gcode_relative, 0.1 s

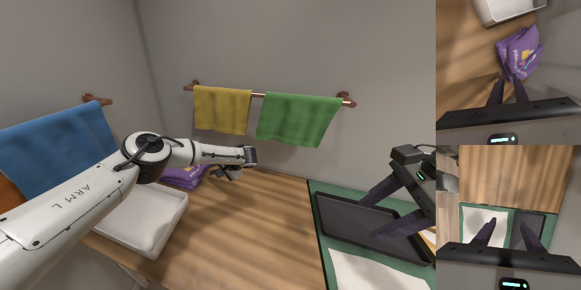R 407 -317 1013, 10 7 -99, 98 -17 9, 69. L 637 140 870, 39 59 -71, 27 66 70, 24. Base. Head 10 35. Camera 157 16 1358, 81 14 -57, 18 -98 0

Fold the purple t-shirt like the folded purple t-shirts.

T2 G91 G1 X-4.4 Y-2.2 Z5.3 A-0.1 B2.7 C-1.9 S23.9
